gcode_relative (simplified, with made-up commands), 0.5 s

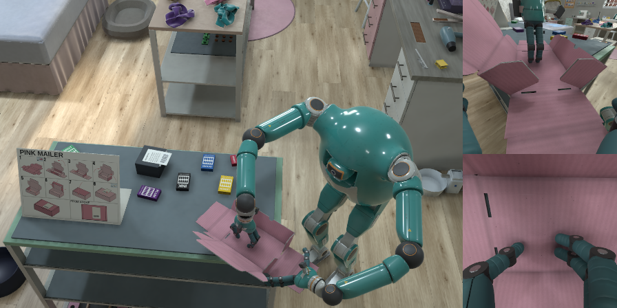R 621 -62 867, 0 1 -100, -24 97 1, 44, tips 0 -32 144, 12 30 146, -12 29 146. L 592 127 892, 1 -94 -34, -100 -1 0, 126, tips 0 102 125, 12 -102 129, -12 -103 128. Base. Camera 1340 680 2467, -45 -52 -73, -76 65 0

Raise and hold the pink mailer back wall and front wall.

T1 G91 G1 X0.0 Y0.0 Z0.0 A0.0 B0.0 C0.0 S47.9
T2 G91 G1 X-2.1 Y-41.6 Z-16.8 A-0.1 B-0.3 C-1.2 S126.1
